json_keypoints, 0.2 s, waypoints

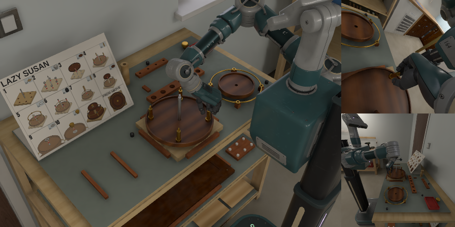R 342 23 107, -1 0 -100, -71 -71 1, 14, tips 14 26 125, 15 67 126, 7 44 66, -10 42 59, -22 41 53. Base. Camera -291 785 1066, 53 -48 -70, -68 -74 0
{"arm": {"points": [344.2, 23.1, 227.1, 354.6, 34.9, 106.9, 330.4, 10.7, 107.3], "thumb": [14.4, 26.3, 124.6], "index": [14.8, 67.3, 125.8], "middle": [6.6, 43.9, 66.2], "ring": [-9.9, 41.9, 58.7], "little": [-21.8, 40.7, 53.3]}, "base": [0.0, 0.0, 0.000]}

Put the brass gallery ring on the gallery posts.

{"arm": {"points": [343.4, 23.2, 227.6, 354.9, 35.7, 107.5, 329.5, 10.3, 107.8], "thumb": [14.5, 25.2, 124.6], "index": [14.7, 68.2, 125.8], "middle": [6.6, 43.9, 71.0], "ring": [-9.9, 41.3, 62.9], "little": [-21.2, 39.7, 57.0]}, "base": [0.6, -0.7, 0.000]}
